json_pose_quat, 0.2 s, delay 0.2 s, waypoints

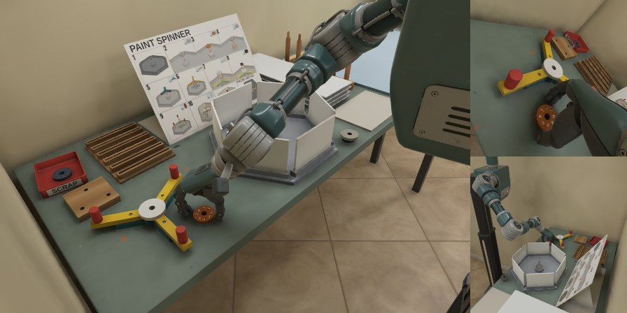R 431 30 2, -1 1 -100, 96 29 0, 61, tips 15 9 124, 24 85 125, 7 85 125, -10 40 66, -21 39 60. Base. Camera 70 386 529, 47 -64 -60, -82 -56 -5
{"arm": {"position": [0.431, 0.030, 0.002], "rotation": [0.006, -0.596, -0.803, -0.004], "gripper": 0.061, "thumb": [0.015, 0.009, 0.124], "index": [0.024, 0.085, 0.125], "middle": [0.007, 0.085, 0.125], "ring": [-0.010, 0.040, 0.066], "little": [-0.021, 0.039, 0.060]}, "base": [0.000, 0.000, 0.000]}

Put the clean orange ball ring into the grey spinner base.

{"arm": {"position": [0.431, 0.029, 0.003], "rotation": [0.007, -0.597, -0.803, -0.003], "gripper": 0.052, "thumb": [0.015, 0.013, 0.124], "index": [0.024, 0.080, 0.125], "middle": [0.006, 0.080, 0.125]}, "base": [0.001, 0.000, 0.001]}
